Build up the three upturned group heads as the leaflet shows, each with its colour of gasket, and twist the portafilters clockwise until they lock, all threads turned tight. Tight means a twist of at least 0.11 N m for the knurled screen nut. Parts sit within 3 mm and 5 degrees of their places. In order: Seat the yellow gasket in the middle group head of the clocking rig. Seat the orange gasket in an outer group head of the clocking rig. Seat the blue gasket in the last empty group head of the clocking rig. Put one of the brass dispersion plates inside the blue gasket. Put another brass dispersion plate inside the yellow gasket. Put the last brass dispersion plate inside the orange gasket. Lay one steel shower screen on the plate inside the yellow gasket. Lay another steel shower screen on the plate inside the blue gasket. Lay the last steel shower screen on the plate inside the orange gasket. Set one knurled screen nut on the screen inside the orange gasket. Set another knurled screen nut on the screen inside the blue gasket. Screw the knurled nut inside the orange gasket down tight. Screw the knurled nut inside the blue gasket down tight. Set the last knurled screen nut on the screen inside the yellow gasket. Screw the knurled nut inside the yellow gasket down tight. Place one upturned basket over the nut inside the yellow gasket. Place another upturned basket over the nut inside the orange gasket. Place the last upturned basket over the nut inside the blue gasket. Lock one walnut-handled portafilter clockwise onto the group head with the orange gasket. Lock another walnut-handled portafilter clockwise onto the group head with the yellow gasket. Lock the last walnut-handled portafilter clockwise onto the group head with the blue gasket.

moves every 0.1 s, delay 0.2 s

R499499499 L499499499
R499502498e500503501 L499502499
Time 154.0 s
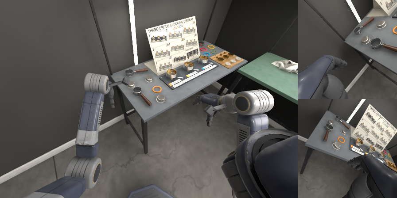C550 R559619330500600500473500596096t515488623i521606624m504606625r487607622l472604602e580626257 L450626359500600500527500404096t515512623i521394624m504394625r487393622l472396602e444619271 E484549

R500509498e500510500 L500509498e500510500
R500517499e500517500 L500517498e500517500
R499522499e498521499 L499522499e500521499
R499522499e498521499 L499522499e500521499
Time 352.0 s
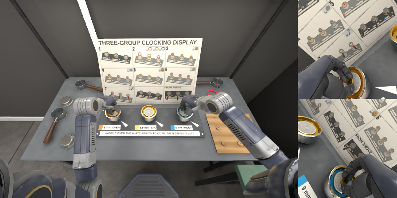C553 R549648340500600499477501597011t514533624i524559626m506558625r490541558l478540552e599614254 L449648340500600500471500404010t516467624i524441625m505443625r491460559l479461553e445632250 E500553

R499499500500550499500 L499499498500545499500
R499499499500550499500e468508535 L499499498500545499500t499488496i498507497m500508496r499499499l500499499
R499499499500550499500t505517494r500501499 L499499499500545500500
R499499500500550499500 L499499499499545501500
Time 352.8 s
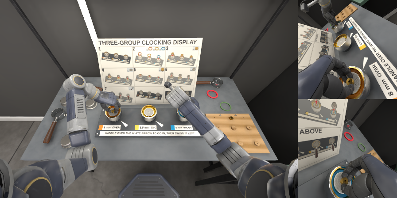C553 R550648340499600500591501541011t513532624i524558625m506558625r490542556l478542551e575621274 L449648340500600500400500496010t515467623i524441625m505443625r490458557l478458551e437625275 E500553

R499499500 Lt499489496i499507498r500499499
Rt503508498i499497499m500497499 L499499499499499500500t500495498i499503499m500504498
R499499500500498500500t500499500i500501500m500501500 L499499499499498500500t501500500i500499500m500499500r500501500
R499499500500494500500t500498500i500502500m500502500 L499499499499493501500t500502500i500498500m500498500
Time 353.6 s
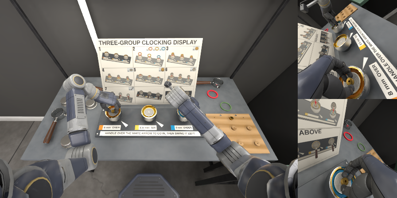C553 R549647340499600499585501553017t513529624i524561625m506561625r490542556l478542551e578622270 L449648340500600500401500483016t515470623i524438625m505439625r490458556l478458551e439627271 E500553

R500500498500451500500r500497505l501498505e528496466 L500499498500457500500i500498500m500497500r500501501l500500501
R500499498500451500500t501500500r500499506 L500499499500456500500t500501501m500496500r500501502l501502503
R500500499500451500500i499500500l500500502e537481481 L500500499500456500500i500498500m501496500r500501506l501503504
R500500499500451500500r500501503l500500502 L500500499500457501500t500502501r500501505l500501504
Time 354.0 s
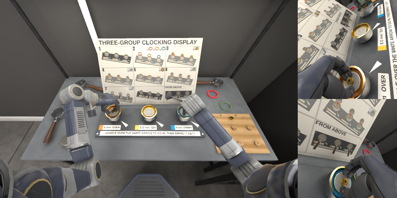C553 R549648340500600499530501595027t514526624i524567625m506567625r490540560l479539555e590620256 L449648340500600499430500428021t515472623i524435625m505436625r490459557l478458552e444631257 E500553

R501500499500451501500r500500502 L501500500500457501500l500501502
R500500499499451501500r500500502 L501499500501457500500r500500502l500500502
R501499499500452501500r500500502l500500502 L500499499501458500500r500500502
R500498500500453501500 L500500499500459500500l500500503
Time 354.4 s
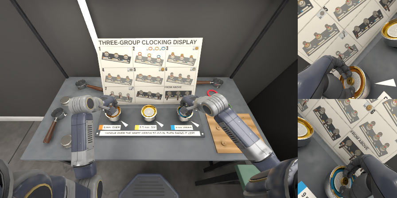C553 R549648340501600499457501590027t515526624i523567625m506568625r490540564l478539557e607607255 L449648340500600499489499401026t514474624i524433625m506433625r490460562l478460556e446633247 E500553

R500498501500454501500 L500500499500458500500r500500502l500500502
R499499500500453501500t500504500i500495500m500495500 L499500500500456500500t501494500i500504500m500505500r500500503l501500502
R499499500500451501500l501500501 L499500500500453500500
R499498500500455500500i500495500m500495500 L499500499500457500500m500505500
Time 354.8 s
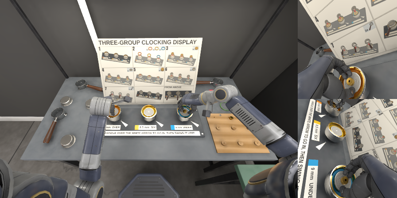C553 R550648340501600500409501540026t515526624i523567625m506567625r490541566l478539559e610597267 L449648340501600500551500414026t514474625i524433625m506433625r490460564l478461559e447632251 E500553

R498498500500468500500t500503500i500495500m500495500 L499499499499469500500t500495500i500504500m500505500
R499498499500481500500t500503500i500495500m500495500e493491519 L499499498499481500500t500500499i500504501m500505500
R500499498500490500500i500500499m500495500 L499500498500489500500m500505500
Rt501500500i500498499m500499499 Li499505500m500501500
